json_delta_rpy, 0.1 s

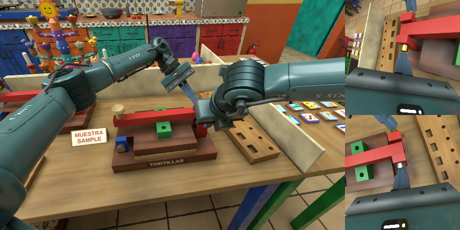R 475 54 123, 46 25 -85, 48 -88 0, 0. L 587 120 123, -17 -71 -69, -38 69 -61, 0. Base. Head 20 38. Camera 111 29 425, 74 27 -61, 34 -94 0

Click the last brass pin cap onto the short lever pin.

{"right": {"position": {"x": 1.8, "y": 0.7, "z": 0.0}}, "left": {"position": {"x": -1.5, "y": -1.7, "z": 0.1}}}
